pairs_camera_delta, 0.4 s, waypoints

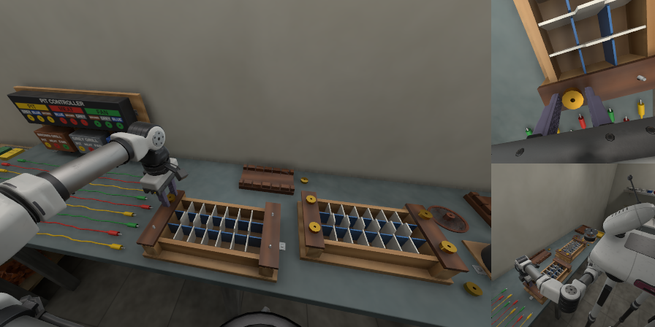R -241 109 592, 0 78 62, -22 61 -76, 37. Base. Camera 1409, 0 -78 -63

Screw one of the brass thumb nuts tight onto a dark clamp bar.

position x=+0 y=+0 z=+0 grip=-37 | base forward=+0 left=+0 turn_left=+0.0
